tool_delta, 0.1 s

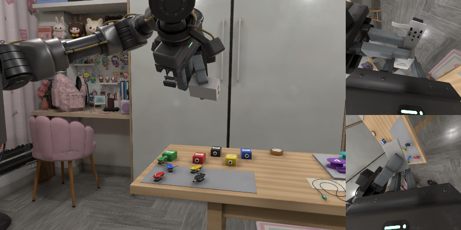R 26 17 611, 15 69 71, -48 67 -56, 15. L 65 29 602, 14 71 -69, 16 67 73, 40. Camera 348, 0 15 99, 100 0 0

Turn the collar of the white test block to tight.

R500501501504500500485 L500499500500500500460
